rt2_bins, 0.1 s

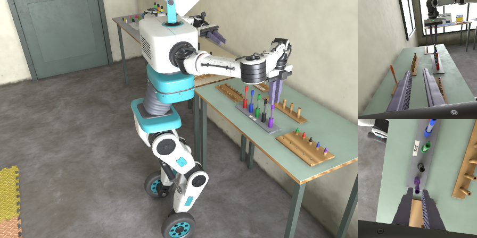R 425 -335 152, 1 -1 -100, 99 16 1, 20. L 448 250 243, 20 -95 -24, -98 -21 0, 26. Base. Camera -386 -1405 890, 26 80 -54, 94 -34 -4

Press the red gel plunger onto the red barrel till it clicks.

0 134 116 133 128 128 128 215 128 128 128 128 128 128 204 128 128 128
